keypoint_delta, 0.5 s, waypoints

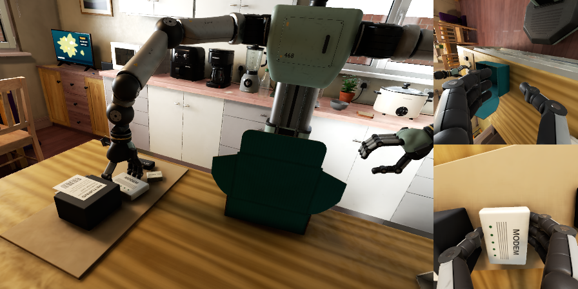R -272 460 626, -3 100 -7, 45 7 89, 74, tips 0 -47 145, 23 45 146, 0 45 147, -23 44 147. L 505 294 600, -65 71 26, 66 70 -26, 49, tips 0 34 145, 23 -33 146, 0 -33 146, -23 -33 147. Base. Camera 1313, 4 43 90, 100 -9 0

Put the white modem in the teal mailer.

R540433504494500519501498482t500523497i500485499m500485499r500487499 L500500501503502498497496500t500501500i500500500m500500500r500500500 B500500500
